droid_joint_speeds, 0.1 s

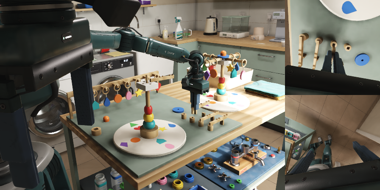R joints 123 66 -92 120 -64 107 -122, 339 -271 1237, 0 0 -100, 0 -100 0, 110. L joints 68 71 -84 64 -90 73 -136, 444 574 932, 0 1 -100, -78 63 0, 7. Torso joints 495. Base. Camera 488 -490 1372, -23 91 -34, 97 23 -5

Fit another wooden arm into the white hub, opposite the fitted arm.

[0.00, 0.00, 0.00, 0.00, 0.00, 0.00, 0.00, 0.00, 0.32, 0.08, 0.14, 0.06, -0.12, 0.48, 1.01, 1.00, 0.000, 0.000, 0.000, 0.00]
